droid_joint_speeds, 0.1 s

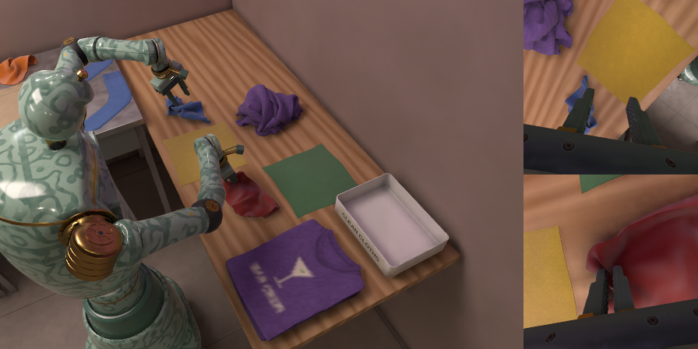R joints 66 -9 -84 64 67 -96 104, 507 102 829, 35 0 -94, 1 -100 0, 8. L joints 90 75 -74 123 116 -108 13, 437 344 1053, 26 1 -97, -90 -35 -25, 44. Torso joints 335. Base. Camera 198 -813 1984, 27 58 -77, 89 -45 -3

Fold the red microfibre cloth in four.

[-0.03, -0.09, -0.03, -0.14, -0.06, 0.09, -0.03, 0.96, 0.00, 0.00, 0.00, 0.00, 0.00, 0.00, 0.00, 0.60, 0.000, 0.000, 0.000, 0.00]
